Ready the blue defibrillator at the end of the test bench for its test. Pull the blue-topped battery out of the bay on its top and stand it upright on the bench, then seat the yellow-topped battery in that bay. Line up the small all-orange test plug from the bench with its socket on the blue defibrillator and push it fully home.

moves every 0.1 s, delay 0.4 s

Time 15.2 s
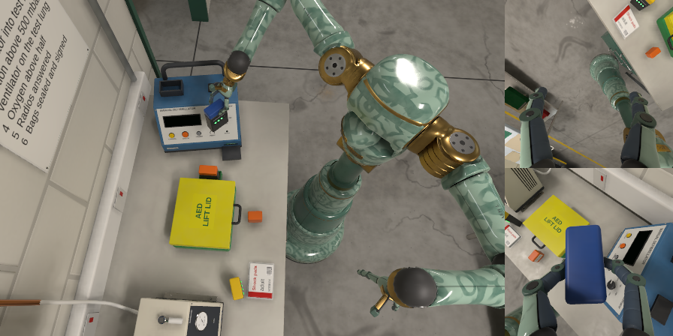C568 R475722390456578456431502573029t500477595i500516596e527652449 L570690255500600500435500576083t500550596i500451597e630663263

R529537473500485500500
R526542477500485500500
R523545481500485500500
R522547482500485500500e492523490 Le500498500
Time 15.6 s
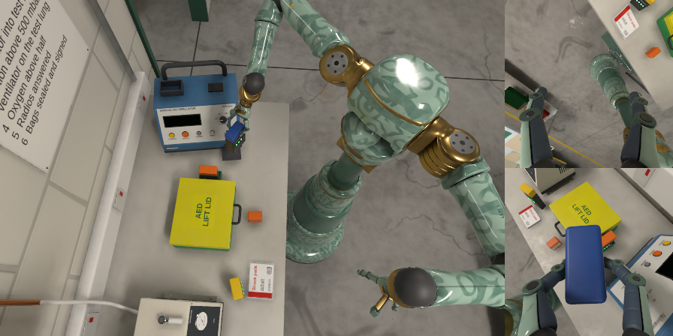C568 R490734375467579448417502555029t500477595i500516596e520663447 L569690255500600500435500576083t500550596i500451597e630663263

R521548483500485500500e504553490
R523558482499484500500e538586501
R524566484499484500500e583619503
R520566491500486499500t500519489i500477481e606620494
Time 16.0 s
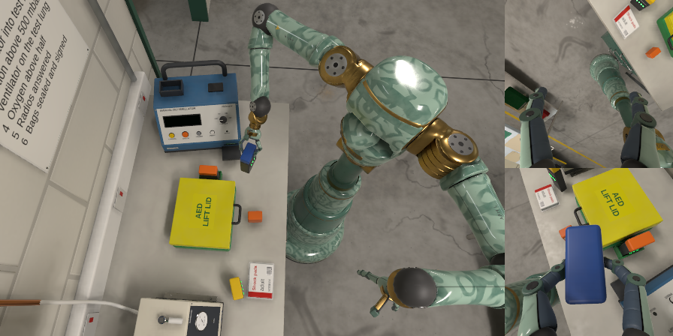C568 R498751366479579442407502536029t500477595i500516596e511676439 L569690255500600500435500576083t500550596i500451597e630663263

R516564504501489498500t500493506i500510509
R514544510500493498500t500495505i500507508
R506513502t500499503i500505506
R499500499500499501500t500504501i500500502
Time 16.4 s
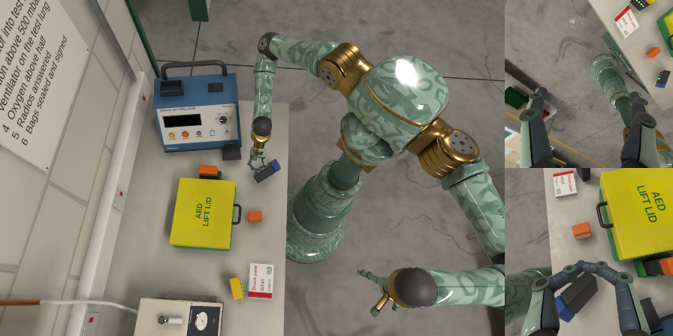C568 R504769355490578439401500517000t500493591i500498589e526708436 L569690255500600500435500576083t500550596i500451597e630662263

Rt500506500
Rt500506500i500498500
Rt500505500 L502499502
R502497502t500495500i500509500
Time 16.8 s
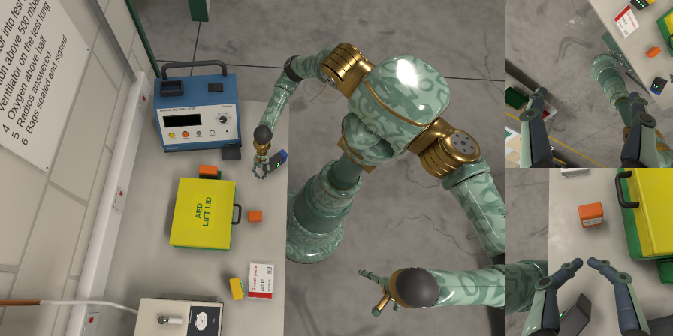C568 R508780357495579438401502511002t500490596i500503597e539719433 L570690255500600500435500576083t500550596i500451597e630662263

R503487504t500482499i500520499
R505476507t500470499i500531499
R506471508t500474500i500527500
R507473510501502499500
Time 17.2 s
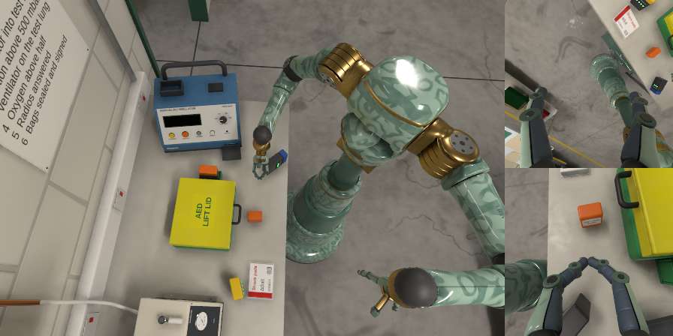C568 R508780357495579438401502511000t500494597i500504597e539718433 L570690255500600500435500576083t500550596i500451597e630662263

R512484515507508497500
R516494520512514494500
R518498523514518493500
R519499524515519493500e528505504
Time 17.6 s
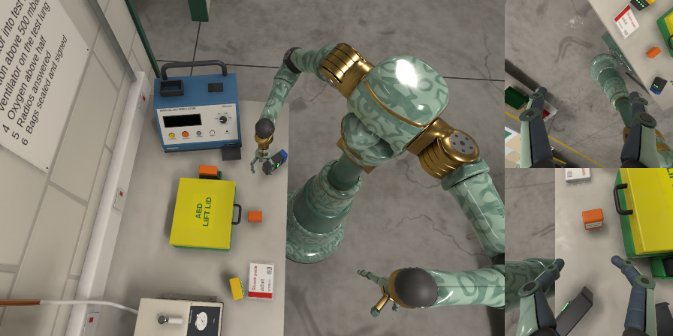C568 R510769360495579439401503512059t500464597i500534597e539712439 L570690255500600500435500576083t500550596i500451597e630662263

R518499523515519493500
R518499523515518493500
R518499523515518493500
R518500524515518493500
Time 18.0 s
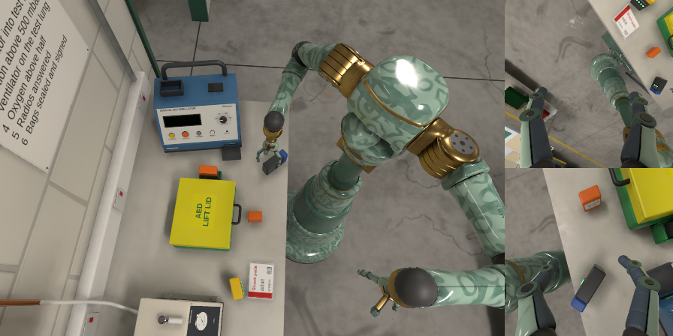C568 R518768370491590457407508536064t500462597i500536597e549713443 L570690255500600500435500576083t500550596i500451597e630662263

R518500524515518493500
R517503522514516494500
R512518516509512496500e514506494
R508532510506507497500e512510490
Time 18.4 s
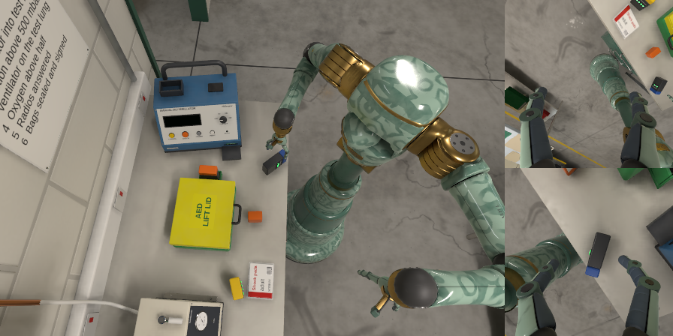C568 R525768380493598481421506561064t500462597i500537597e557714443 L570690255500600500435500576083t500550596i500451597e630662263

R506538508504505498500e508512488
R505536507503504498500e506511489
R504522505502503499500e503506493
Re501502497
